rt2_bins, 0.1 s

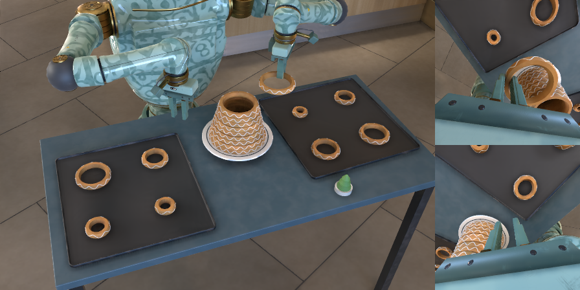R 429 -68 180, 1 1 -100, -64 -76 -2, 24. L 364 286 205, 0 0 -100, 77 -64 0, 13. Base. Camera 1516 -326 1084, -69 24 -68, 32 95 0

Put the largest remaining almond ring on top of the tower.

0 126 110 123 127 128 125 199 132 111 131 128 128 128 236 128 128 128
